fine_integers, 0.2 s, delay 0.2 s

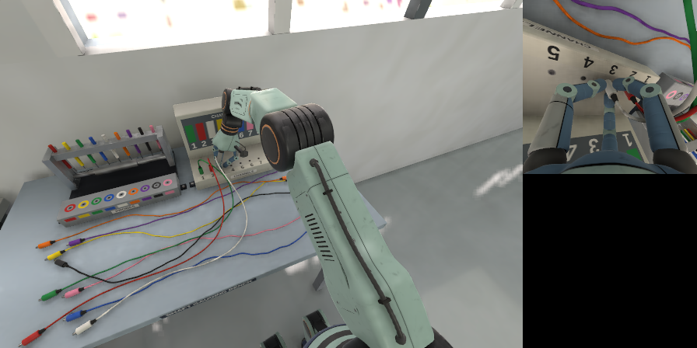R 638 74 68, 3 31 -95, 15 94 31, 12, tips 0 -14 145, 12 6 145, -13 7 145. Base. Camera 48 177 631, 62 -29 -73, -42 -91 0
63815,7385,6819,2404,30909,4961,1246,0,-1432,14498,1249,606,14501,-1292,652,14508,0,0,0

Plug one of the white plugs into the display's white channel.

63123,4254,10176,2451,31179,3731,2886,0,-2154,14683,1921,1045,14685,-1878,1165,14683,-4,-7,-1
